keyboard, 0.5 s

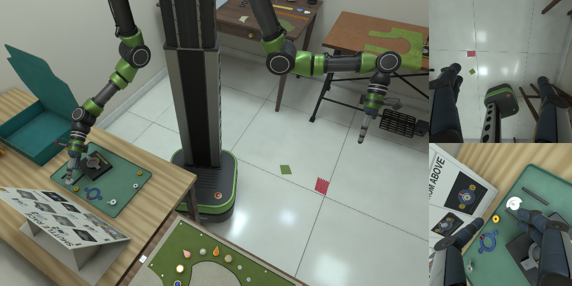R -635 938 667, -36 83 -43, -23 37 90, 58, tips 0 -38 146, 12 37 146, -12 37 146. L 549 756 716, 14 99 -9, -56 0 -83, 126, tips 0 75 145, 12 -74 147, -12 -74 147. Base. Camera 1022, -2 76 65, 100 3 0

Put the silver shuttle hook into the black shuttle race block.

R> a9 f7 w3 k1 e1
